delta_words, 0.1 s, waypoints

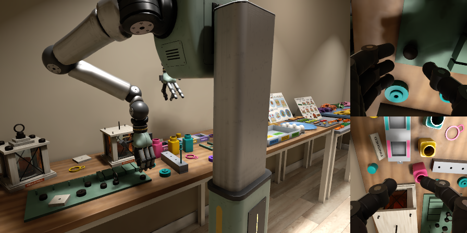R -41 103 1161, 0 100 -1, 61 -1 -79, 29, tips 0 -24 145, 23 103 129, 0 23 146, -23 101 131. L -147 351 781, 0 100 0, -65 0 76, 36, tips 0 27 145, 23 -26 146, 0 -26 147, -23 -26 147. Base. Camera 426, 0 18 98, 100 2 0

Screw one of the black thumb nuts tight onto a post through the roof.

R right 1 tipaway 0 open 1t500499500i500499500m500500500r500503497 L left 1 down 23 away 1 tipaway 0 open 1t500499500i500500500m500500500r500500500 B500500500
